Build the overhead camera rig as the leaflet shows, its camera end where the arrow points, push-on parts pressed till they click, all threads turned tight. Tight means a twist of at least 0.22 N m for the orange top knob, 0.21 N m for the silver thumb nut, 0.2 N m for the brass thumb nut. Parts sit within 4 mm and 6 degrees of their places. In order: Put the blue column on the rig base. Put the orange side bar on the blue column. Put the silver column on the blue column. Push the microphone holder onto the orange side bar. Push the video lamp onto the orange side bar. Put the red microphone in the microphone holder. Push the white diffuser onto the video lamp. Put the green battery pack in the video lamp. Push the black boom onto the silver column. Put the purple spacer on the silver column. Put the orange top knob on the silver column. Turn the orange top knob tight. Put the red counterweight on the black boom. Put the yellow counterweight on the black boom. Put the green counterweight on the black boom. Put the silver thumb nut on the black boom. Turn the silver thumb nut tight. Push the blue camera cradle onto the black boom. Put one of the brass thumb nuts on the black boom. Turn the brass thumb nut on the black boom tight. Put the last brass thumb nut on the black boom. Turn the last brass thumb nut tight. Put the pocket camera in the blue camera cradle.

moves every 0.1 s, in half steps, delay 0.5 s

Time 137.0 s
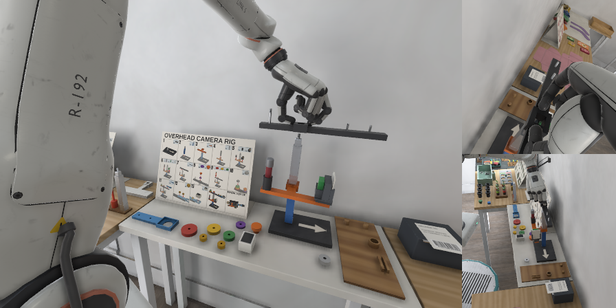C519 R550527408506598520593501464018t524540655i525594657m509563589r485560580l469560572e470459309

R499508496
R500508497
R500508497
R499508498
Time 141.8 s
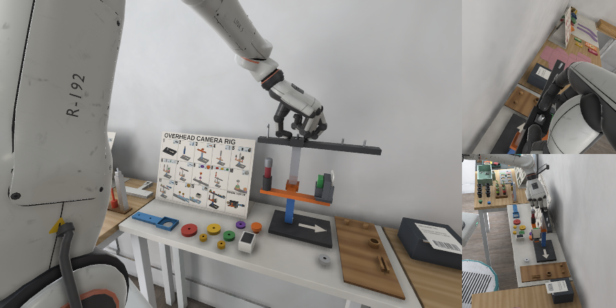C519 R550538409507597522595500469018t526539655i524594657m509564589r486561579l469560572e469459308

R494474489t499494500i499506500m500499502r500499501l500499501
R486474478t498496500i499505500m500499508r500498506l501498505
R472494461497496500500m500497511r500498505l500498504
R461520447496494501500m500498511r500498509l501498508
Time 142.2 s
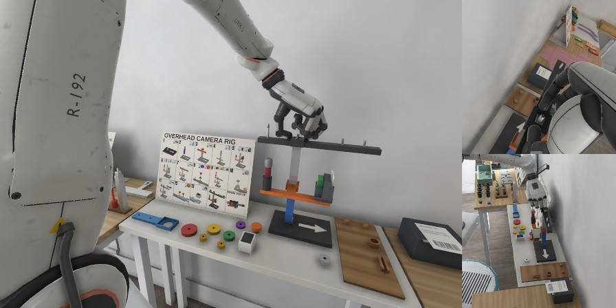C519 R550538409506598521595501470020t526539655i524594657m509564589r486561579l469560572e469459308

R451540434496494501500m500500508r500500506l500499505
R443552428494492502500m500501505r500500505l500500504
R438564434492490503500r500500503l501500502
R437572445490488503500r500500503l501500502
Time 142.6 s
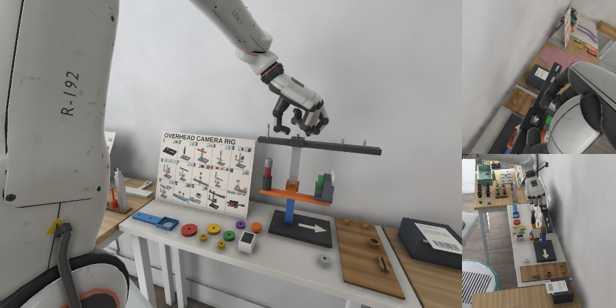C519 R548534407506598521595500470027t525534655i523600657m509563592r486560581l469558574e468458306

R440580463487486503500r500499502
R441588477487482503500m500500501r500499502l500499502
R444592490485480504500
R445592498487482503500l501499501
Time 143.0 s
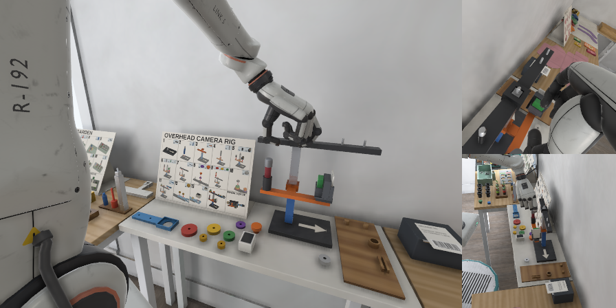C519 R538542394505598518597500475027t524533655i523601657m509562604r486558590l469557581e462455293

R443594499488484501500l501500501
R442594500491488502500
R442596500494492502500
R444596503497494502500
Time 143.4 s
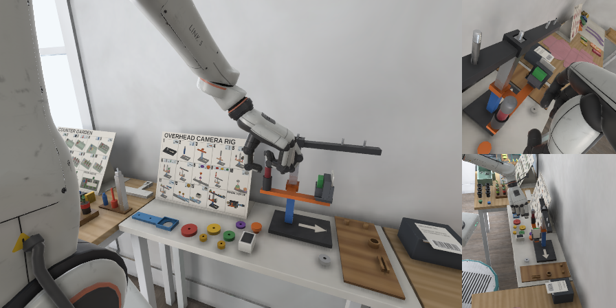C519 R524559386503599511599499486027t524533655i523601657m509562605r486557593l469556583e459455288

R455592517498494504500
R468588540500496503500
R493572566
R515548584
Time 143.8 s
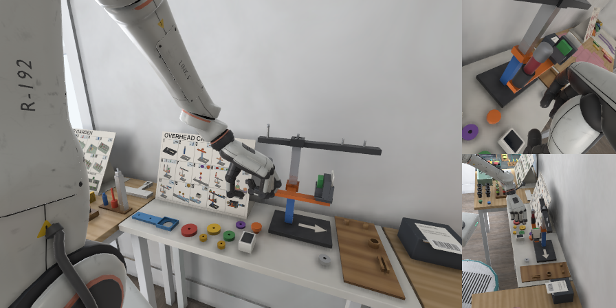C519 R512580385501600502600499498027t524533655i523601657m509562606r486557594l470556585e460456297

R523532578501498502500
R523524561
R516518536
R508514519
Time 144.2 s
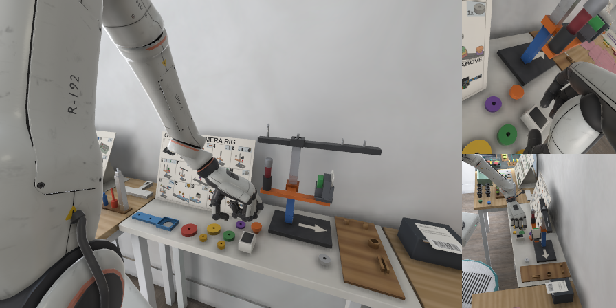C519 R502600389500600499600500502027t524533655i523601657m509562606r486557594l470556585e461460314

R503506508
hold
hold
R502498496
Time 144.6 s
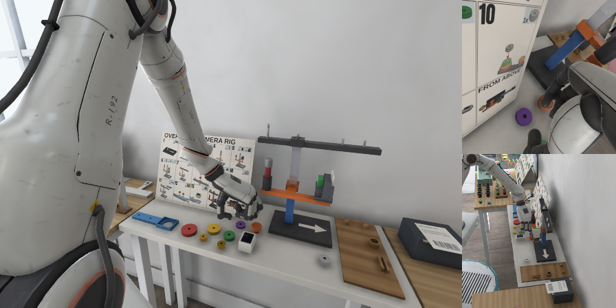C519 R506610405500600498600500502027t524533655i523601657m509562606r486557594l470556585e464469331

hold
hold
hold
hold
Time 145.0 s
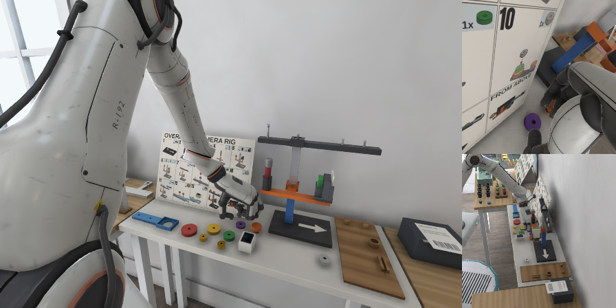C519 R506612408500600499600500503027t524533655i523601657m509562606r486557594l470556585e464471333

hold
R503510498500502500500t500502499
R503524498t500504498i500498499m500500498r500500498l500500498
R502528496502502499500t500502500i500501500m499500500r499500500l501500500
R500522497t500499500i500498500r500500501l500500501
R500516497i500499500m500500501r500500501l500500501
R502510499
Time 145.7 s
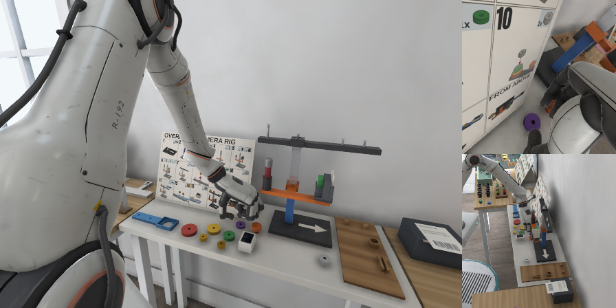C519 R507612408500600499600500503027t524533655i523601657m509562606r486557594l470556585e464471333

R502504499
hold
hold
Rt500506500i500496500
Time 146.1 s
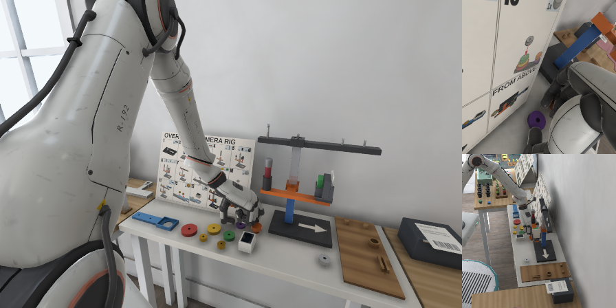C519 R507617408500600500600500501024t524535654i523600656m508562605r486557594l470556584e465474337

hold
Ri500496500
Ri500496500
Rt500501500i500496500
Rt500502500i500496500
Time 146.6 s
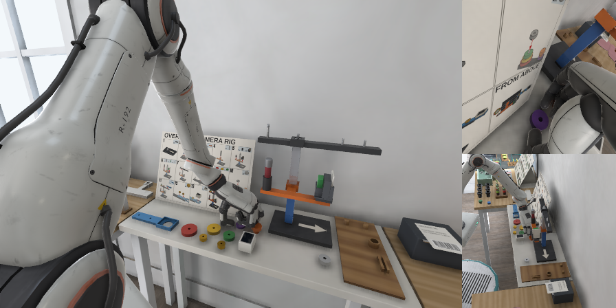C519 R507619408501600500600499501025t524534654i524599656m509562605r486557594l470556585e465474338

Ri500496500
Rt500499500i500500501
Rt501504498i501495498m500500498r500500498l501500498
Rt501510496i502490496m500499495r500500496l501500496
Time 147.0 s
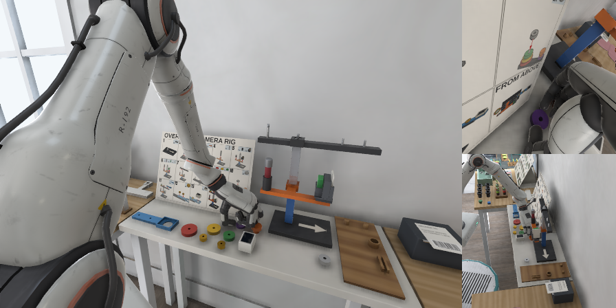C519 R507619408501600500600499501017t524540654i524594656m509562605r486557594l470556585e465474338

Rt501514495i502487494r500500496
Rt501512496i502489495m500500495r500500496l501501496
R500494497t501514496i502487495m500500495r500500496l501501496
R499484496t502515495r500500496
R497472490i502486494m500500496r500501496l500501497
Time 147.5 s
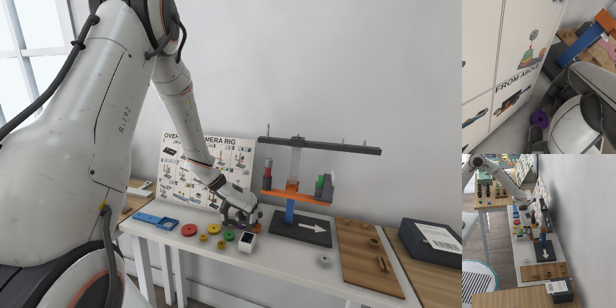C519 R507619408501600500600499501015t524540654i524592656m509562605r486557594l470556585e465474338

R494460479m500500496r500501496l500501497
R487450457
R478442433i503485494m500501496r500501496l500501497
R479432418
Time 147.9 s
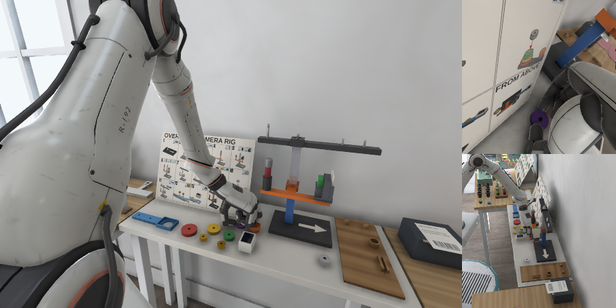C519 R507619408501600500600499501013t524542654i525590656m509562598r486557588l470557579e465474338

R486426417498502501500
R504418434498506501500t501515494m500502498r499502499l500501499
R524408453498510501500
R543402474497510502500
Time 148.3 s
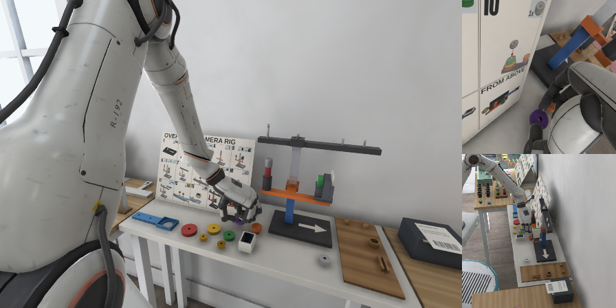C519 R506611404501600500600499501013t525542655i525590656m509561593r486557583l470558575e463469330

R555402490496512501500r500502499
R560404499497512500500
R560404501497512500500
R560402501499512498500
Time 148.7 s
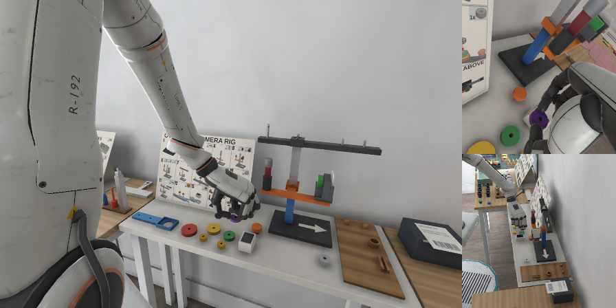C519 R502598389501600501600499500013t525542655i525590657m509563590r486558581l469559573e460459309

R561402500500512500500
R561406506500512500500
R562408517499512498500
R563414532499510498500
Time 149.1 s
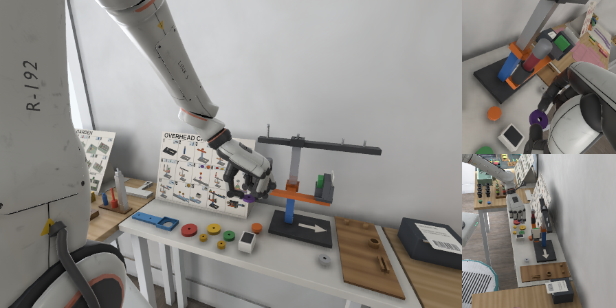C519 R512577384500600500600500492014t525542655i525590657m509564589r486560580l469559573e460456296

R563422547499508498500
R563432560499508498500
R563438570499508498500
R557450567500508497500
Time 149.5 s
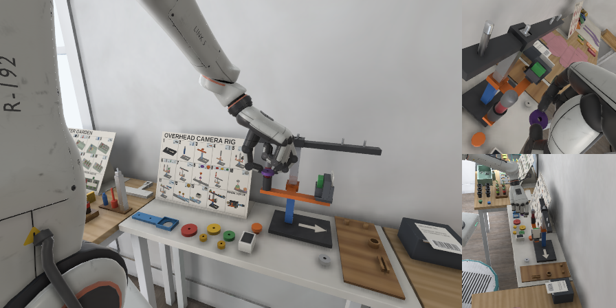C519 R524556385499600501599501484014t525542655i525590657m509564589r486561580l469559573e461455293

R547464557
R534482540502502499500
R519500521502502499500
R508510507
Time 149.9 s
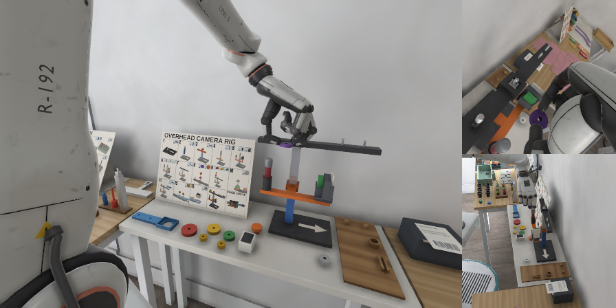C519 R539537395499600500597501476014t525542655i525590657m509564589r486561580l469559573e466457303

hold
hold
hold
hold
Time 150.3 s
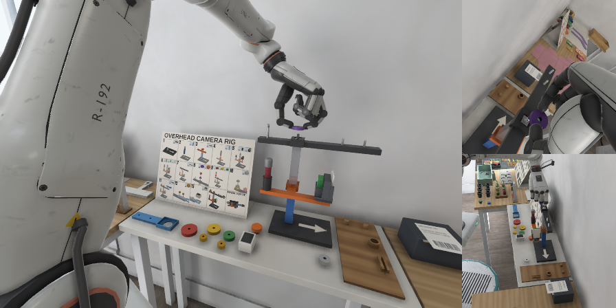C519 R549529407499600499596501472014t525542655i525590657m509564589r486561580l469559573e473463317

R500502500503500500500
R500506500506500501500
R500508497
R500508497
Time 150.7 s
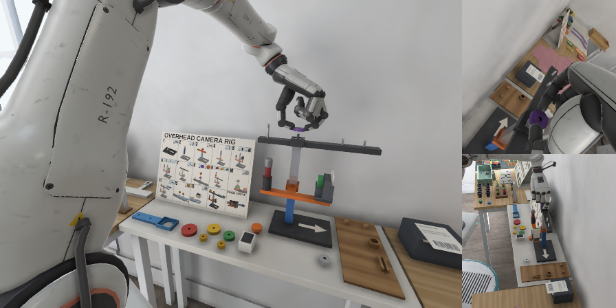C519 R550531408500600500596500472014t525542655i525590657m509564589r486561580l469559573e474464318

R499506498
R499506498
R499506498
R500508497
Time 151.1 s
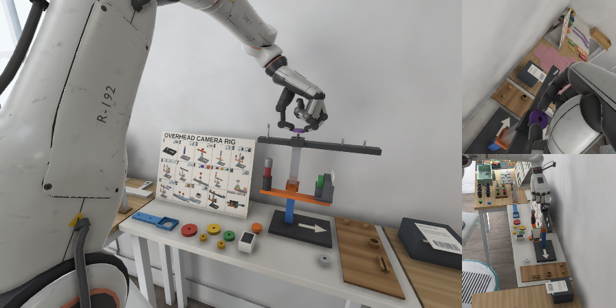C519 R550532409500600502596501472014t525542655i525590657m509564589r486561580l469559573e474464318

R500508497
R499508496
R499508496
R500506497
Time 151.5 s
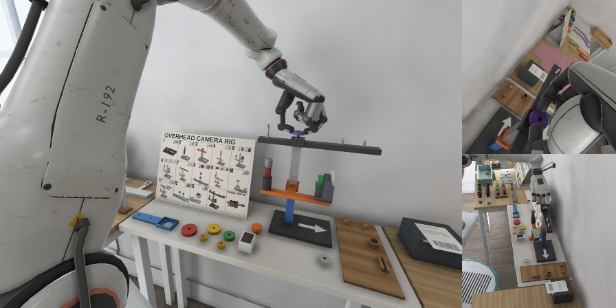C519 R550534409500600502596501472014t525542655i525590657m509564589r486561580l469559573e474463317

R500504497
R500502497
R500506497
R500508497
